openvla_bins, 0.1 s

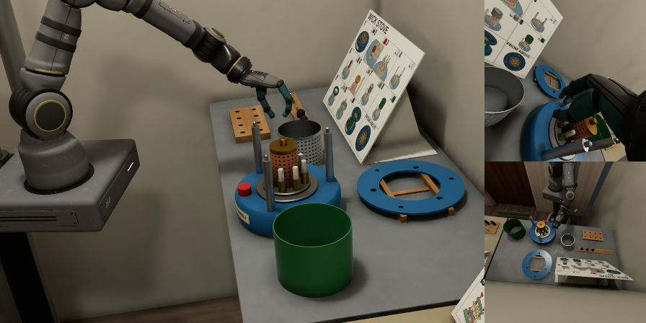R 82 -112 1397, 32 88 35, 87 -12 -48, 22, tips 13 22 105, 20 57 105, 5 57 105. Base. Camera 734, -10 -88 -46

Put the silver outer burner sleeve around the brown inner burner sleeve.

128 126 145 126 128 121 71 128 128 128 128 128 128 128 128 128 128 128 128
